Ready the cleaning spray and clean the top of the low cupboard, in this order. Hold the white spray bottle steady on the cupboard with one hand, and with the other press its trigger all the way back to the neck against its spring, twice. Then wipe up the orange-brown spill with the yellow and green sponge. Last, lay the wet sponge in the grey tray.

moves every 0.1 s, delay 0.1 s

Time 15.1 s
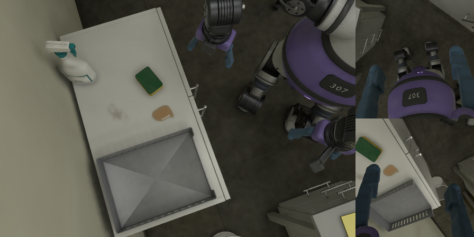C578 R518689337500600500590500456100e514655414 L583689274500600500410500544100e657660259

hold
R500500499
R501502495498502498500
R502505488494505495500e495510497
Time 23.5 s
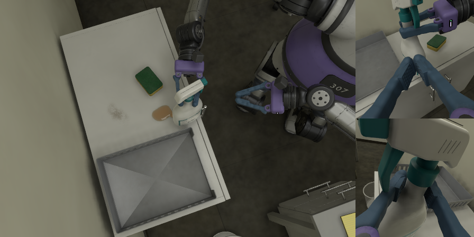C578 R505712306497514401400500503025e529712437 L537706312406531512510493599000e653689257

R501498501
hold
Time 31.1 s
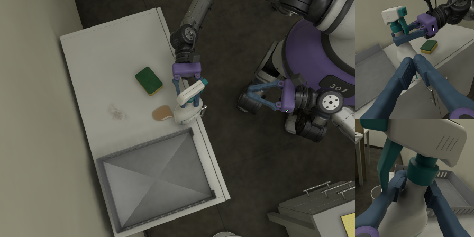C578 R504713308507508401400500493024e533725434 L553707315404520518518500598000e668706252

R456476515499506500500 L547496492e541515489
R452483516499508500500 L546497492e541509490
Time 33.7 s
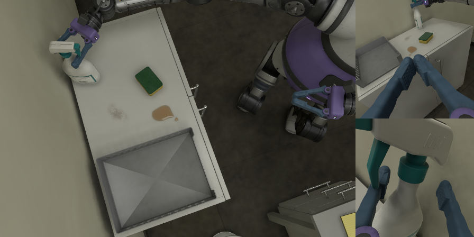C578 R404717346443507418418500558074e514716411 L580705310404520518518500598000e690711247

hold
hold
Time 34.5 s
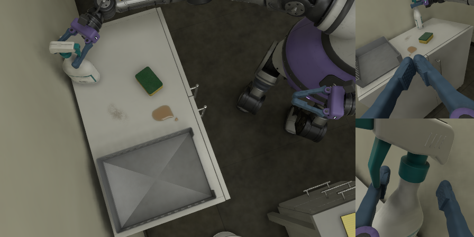C578 R404718346443508418418500558074e514716411 L580705310404520518518500598000e690711247

hold
R506505502500500500508
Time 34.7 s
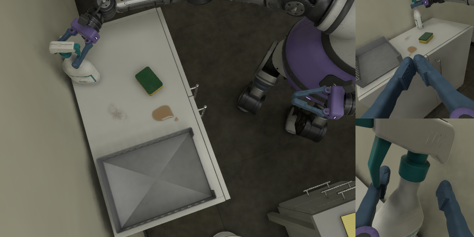C578 R404718346443508418418500558074e514716411 L580705310404520518518500598000e690711247

R513510507501499500513
R521507519506495501500
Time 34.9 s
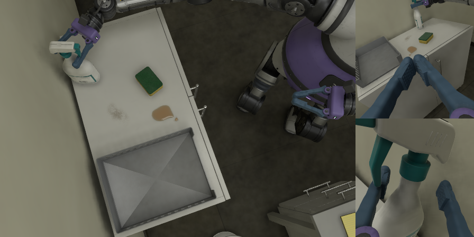C578 R406719347443508418418500557075e516718414 L580705310404520518518500598000e690711247

R526501527511490501508
R526501522513487500500
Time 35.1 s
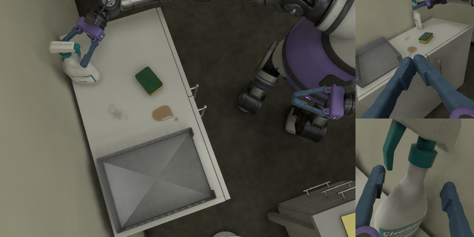C578 R411720352447512416415496553090e519717421 L580705310404520518518500598000e690711247

R525505512513487500500
R523508504513487500500
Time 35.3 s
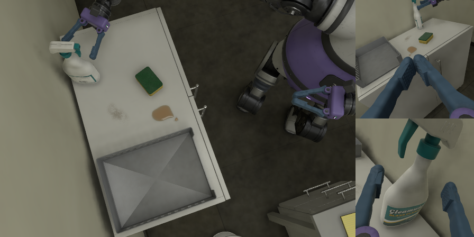C578 R417721356455521413411492544090e520714424 L580705310404520518518500598000e690711247

R523509500514487500500
R523509497514487500500
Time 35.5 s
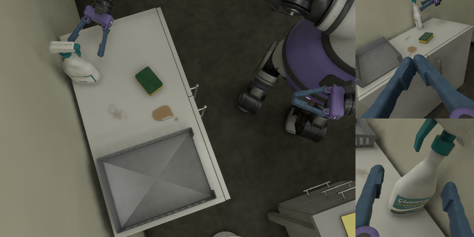C578 R422723357463529412407487535090e520712426 L580705310404520518518500598000e690711247

R522510496513487500503
R522511494513487500500
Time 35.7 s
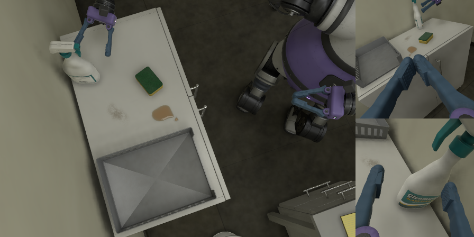C578 R426724357469537412405485527090e520711427 L580705310404520518518500598000e690711247

R522511494514487500500
R522511494514487500500
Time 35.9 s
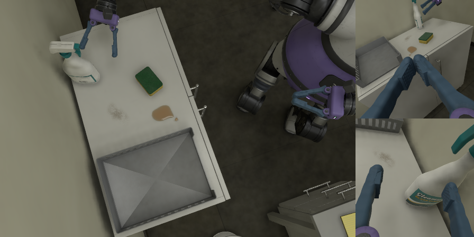C578 R432728355480547414403482513093e519707427 L580705310404520518518500598000e690711247

R522511494513487501500
R522511494513487500500
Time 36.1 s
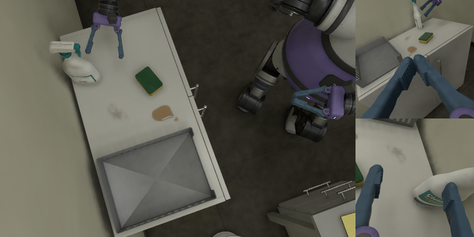C578 R437730354488556418402481501093e518705427 L580705310404520518518500598000e690711247

R521510494513487500500
R521511494514488500500
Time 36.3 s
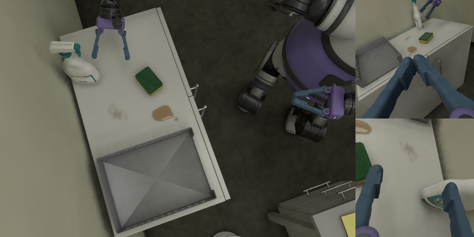C578 R441732352495564423402481490093e517703427 L580705310404520518518500598000e690711247

R522511494513488500500
R522511495513487500500
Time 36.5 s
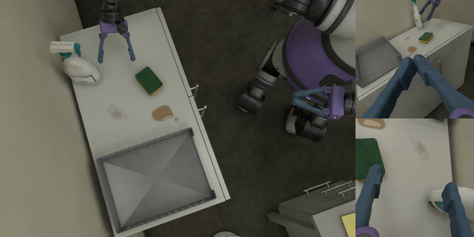C578 R446735351502572430404482479093e516701426 L580705310404520518518500598000e690711247

R521510495513487500503
R521510494513488500503
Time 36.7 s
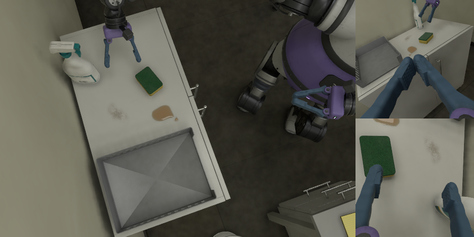C578 R451737350508578438407484468093e515699425 L580705310404520518518500598000e690711247

R521510494513488501500
R521511495514487501500
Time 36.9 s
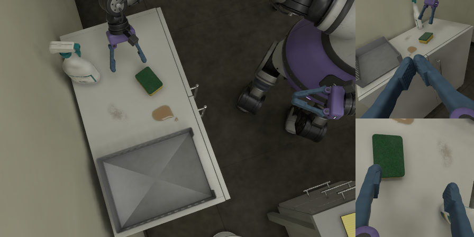C578 R456739349513584447410488458096e514696424 L580705310404520518518500598000e690711247

R521510495514487500500
R521510495513488500500
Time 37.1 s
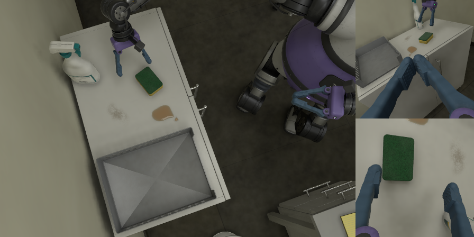C578 R460742348517589458415492448096e512693421 L580705310404520518518500598000e690711247

R519509496512489500500
R512506498508493500500
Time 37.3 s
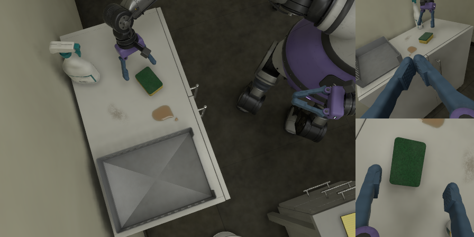C578 R464743347520592466418496442096e512692420 L580705310404520518518500598000e690711247

hold
hold
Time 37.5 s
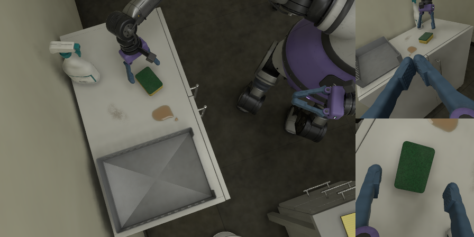C578 R467745346521594474422500437096e511690419 L580705310404520518518500598000e690711247

hold
hold
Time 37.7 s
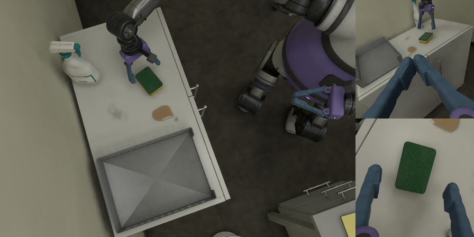C578 R467745346521594474422500437096e511690419 L580705310404520518518500598000e690711247

hold
R503518495500500500496
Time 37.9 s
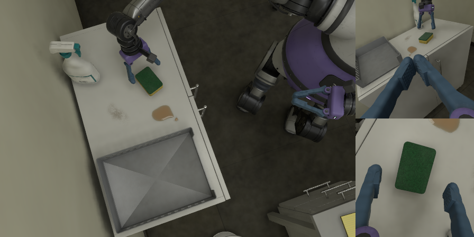C578 R467745346521594474422500437096e511690419 L580705310404520518518500598000e690711247

R507535490500500500492
R508536490
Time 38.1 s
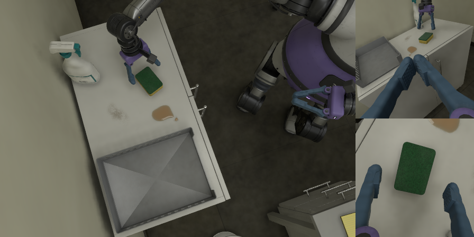C578 R468750345521594474422500437096e510689417 L580705310404520518518500598000e690711247

R506528492
R503515496
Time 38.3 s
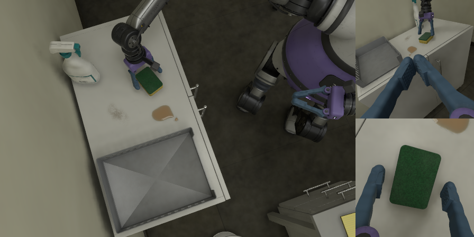C578 R470758343522594474422501437088e509688415 L580705310404521518518500598000e690711247

hold
R500500500
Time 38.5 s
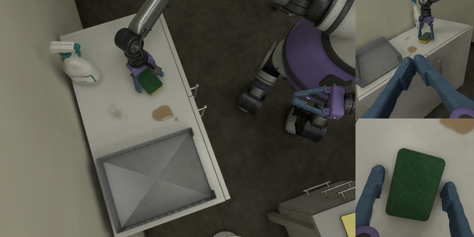C578 R470760342522594474422500437088e509687415 L580705310404520518518500598000e690711247

R500500500499500500460
R500500500500500500460
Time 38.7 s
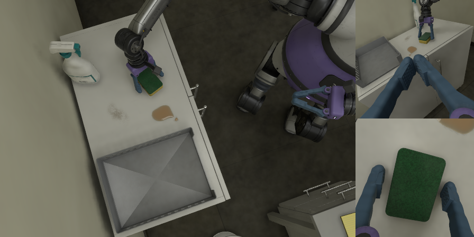C578 R470760342521594474422500437088e509688415 L580705310404520518518500598000e690711247

R500500500500500500460
R500500500500500500469
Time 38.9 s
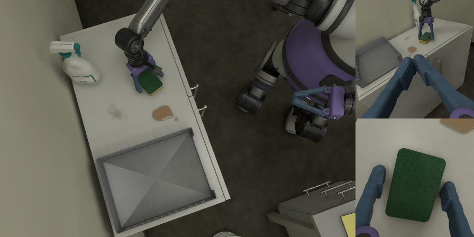C578 R470760342522594473422500437078e509688415 L580705310404520518518500598000e690711247

hold
hold
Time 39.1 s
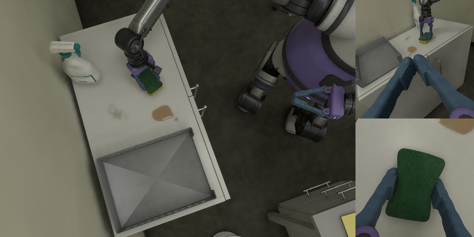C578 R470760342521594473422500437048e509688415 L580705310404520518518500598000e690711247

hold
hold
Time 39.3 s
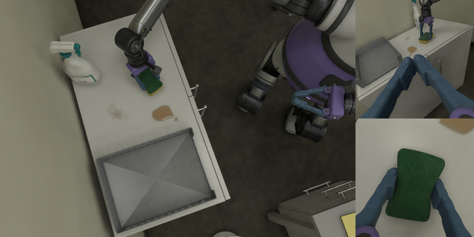C578 R470760342521594473422500437048e509688415 L580705310404520518518500598000e690711247

R503487496500501500500
R508476491500503500500
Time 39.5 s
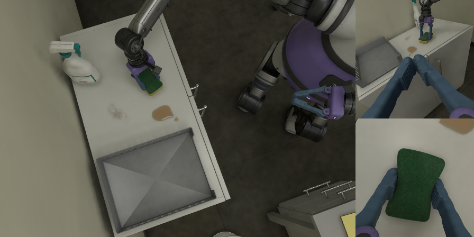C578 R470760342522594474422500437048e509688416 L580705310404520518518500598000e690711247

R520482479500508500500
R531495468500512500500
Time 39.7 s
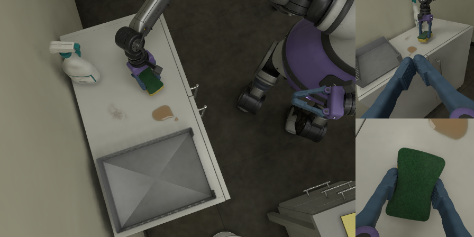C578 R473754339520594472420500440048e510689417 L580705310404520518518500598000e690711247

R535502462500514500500
R535503462500514500500
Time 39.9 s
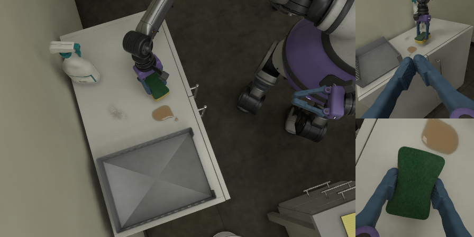C578 R480754331517594471414500449048e509688416 L580705310404520518518500598000e690711247

R535503462500514500500
R533504465499513499500
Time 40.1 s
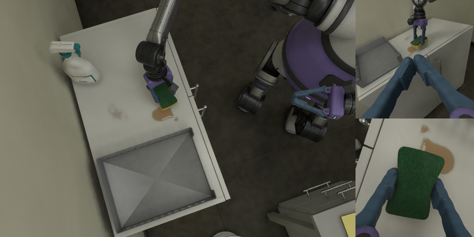C578 R488754323514594470409500458048e507684412 L580705310404520518518500598000e690711247

R521502478499508499500
R507501493
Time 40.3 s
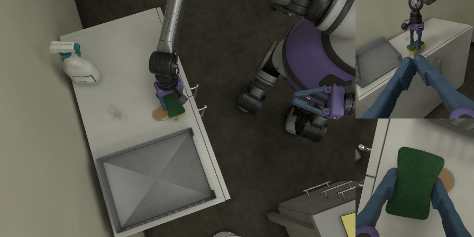C578 R495755316512594468406500466048e506681408 L580705310404520518518500598000e690711247

R501500500499501500500
hold
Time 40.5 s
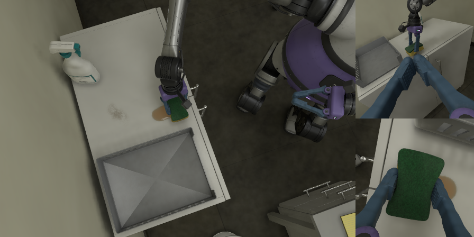C578 R495755315511594468406500467048e506681408 L580705310404520518518500598000e690711247

R500500500
R499502500
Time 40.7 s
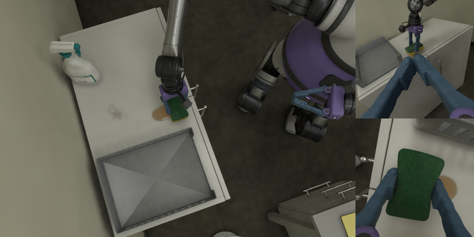C578 R496755315511594467405500468048e506681409 L580705310404520518518500598000e690711247

R499512500
R498520499e497490488
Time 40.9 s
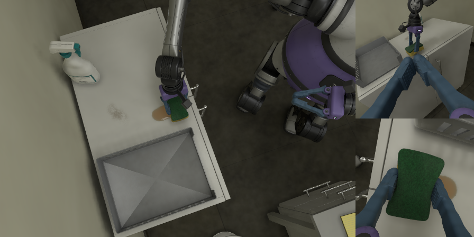C578 R495756315511594467405500468048e506681408 L580705310404520518518500598000e690711247

R489514496
R479504493
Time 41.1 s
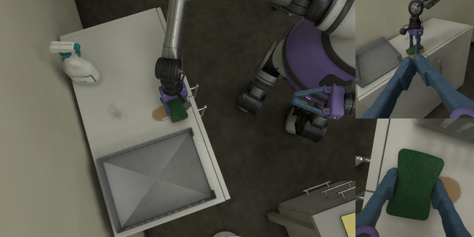C578 R495760315511594468405500468048e505678404 L580705310404520518518500598000e690711247

R475502492
R474502492e497486478
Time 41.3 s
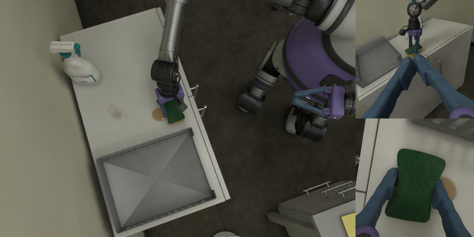C578 R491761314511594467405500468048e505677402 L580705310404520518518500598000e690711247

R474501492
R473500491
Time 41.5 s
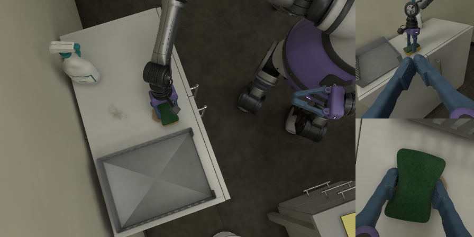C578 R484761311511594467405500468048e504673395 L580705310404520518518500598000e690711247

R474502491e498493475
R478501492e499492476
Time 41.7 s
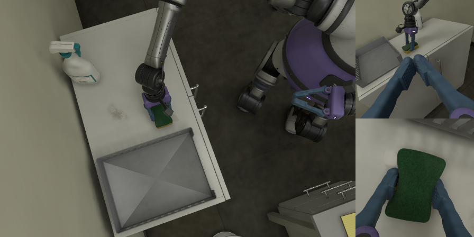C578 R478761309511594467405500468048e503671390 L580705310404520518518500598000e690711247

R496500494e501490487
R516501499
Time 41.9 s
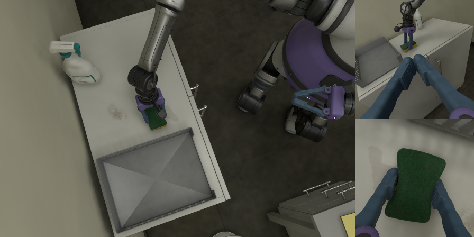C578 R474761308511594468405500468048e503669386 L580705310404520518518500598000e690711247

R525501503
R525501506
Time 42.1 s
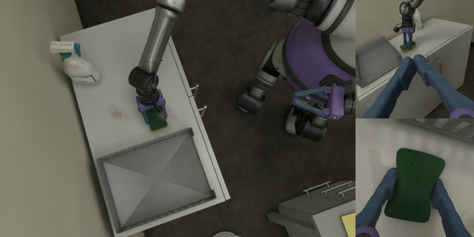C578 R479761308511594467405500468048e504668388 L580705310404520518518500598000e690711247

R525501508
R525501509
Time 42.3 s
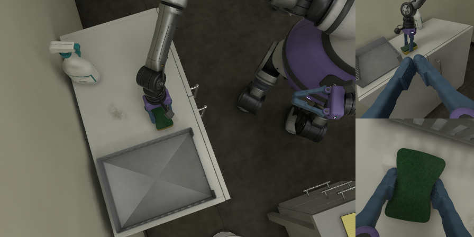C578 R483761309511594467405499468048e504667390 L580705310404520518518500598000e690711247

R525501509
R524499508
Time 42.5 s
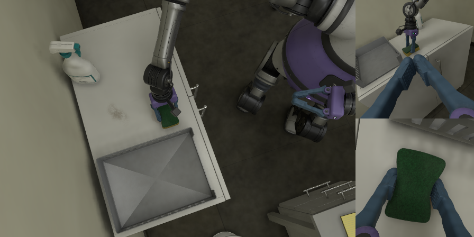C578 R489761311510594467405499468048e505666395 L580705310404520518518500598000e690711247

R515485505e503501517
R505469501e504500519
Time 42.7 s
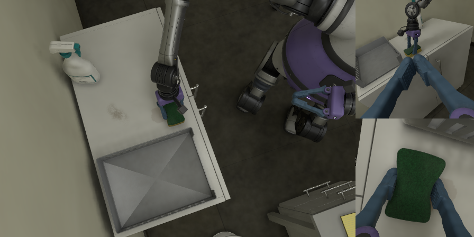C578 R494760313511594467405500468048e506666398 L580705310404520518518500598000e690711247

R501456498500501499500
R500451494501503500500
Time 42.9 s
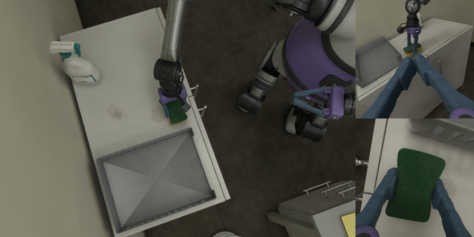C578 R494751313511594467405500468048e507665402 L580705310404520518518500598000e690711247

R500459479501504500500
R501471463500504500500
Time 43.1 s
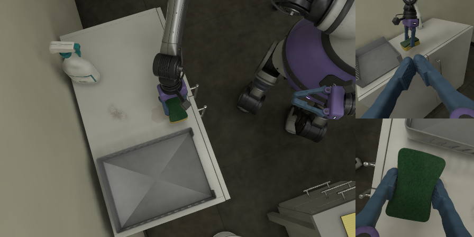C578 R494741311509594467404499471048e508660400 L580705310404520518518500598000e690711247

R501485452500505500500
R501495448500506500500
